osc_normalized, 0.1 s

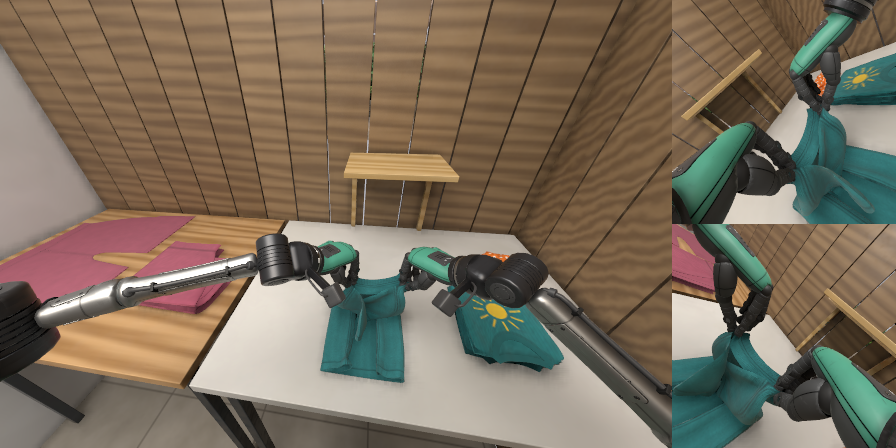R 508 -87 956, 24 19 -95, 77 56 31, 0, tips 15 42 124, 22 51 126, 4 49 126, -13 47 122, -28 49 110. L 495 44 961, 24 -17 -95, -78 56 -30, 0, tips 16 -40 125, 23 -51 126, 9 -52 127, -12 -47 121, -28 -49 110. Base. Camera 135 14 1343, 83 13 -54, 15 -99 -2

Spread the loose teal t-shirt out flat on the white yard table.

[-0.036, -0.010, -0.046, 0.024, -0.020, 0.000, 1.00, 0.000, 0.000, 0.000, 0.000, 0.000, 0.000, 0.000, 0.000, 0.000, 0.000, 0.000, 0.000, 0.000, 0.000, 0.000, -0.048, -0.010, -0.038, -0.023, -0.019, 0.001, 1.00, 0.000, 0.000, 0.000, 0.000, 0.000, 0.000, 0.000, 0.000, 0.000, 0.000, 0.000, 0.000, 0.000, 0.000, 0.000, 0.000, 0.000, 0.000]
